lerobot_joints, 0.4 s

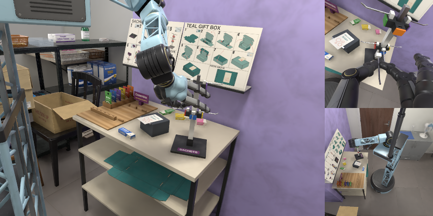R joints -39 98 -48 141 -25 -112 105, 506 -8 258, 61 43 -67, 73 -64 25, 0, tips 0 -13 176, 30 101 173, 0 10 178, -30 100 174. Torso joints 831. Base. Camera 111 -694 552, 39 84 -37, 92 -39 7
{"j1.pos": -39.3, "j2.pos": 97.6, "j3.pos": -48.0, "j4.pos": 140.7, "j5.pos": -24.6, "j6.pos": -111.6, "j7.pos": 105.0, "grip.pos": 0, "thumb_x.pos": 0.0, "thumb_y.pos": -12.8, "thumb_z.pos": 175.5, "index_x.pos": 30.3, "index_y.pos": 101.0, "index_z.pos": 173.4, "middle_x.pos": 0.0, "middle_y.pos": 10.1, "middle_z.pos": 177.8, "ring_x.pos": -30.3, "ring_y.pos": 100.4, "ring_z.pos": 173.7, "t1.pos": 831.0, "forward.pos": 0.0, "left.pos": 0.0, "turn_left.pos": 0.0}

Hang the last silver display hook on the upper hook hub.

{"j1.pos": -40.3, "j2.pos": 91.8, "j3.pos": -62.5, "j4.pos": 139.9, "j5.pos": -36.6, "j6.pos": -111.2, "j7.pos": 111.0, "grip.pos": 0, "thumb_x.pos": 0.0, "thumb_y.pos": -8.9, "thumb_z.pos": 174.3, "index_x.pos": 30.3, "index_y.pos": 100.7, "index_z.pos": 173.6, "middle_x.pos": 0.0, "middle_y.pos": 2.4, "middle_z.pos": 174.8, "ring_x.pos": -30.3, "ring_y.pos": 100.2, "ring_z.pos": 173.9, "t1.pos": 829.2, "forward.pos": 0.0, "left.pos": 0.0, "turn_left.pos": 0.0}
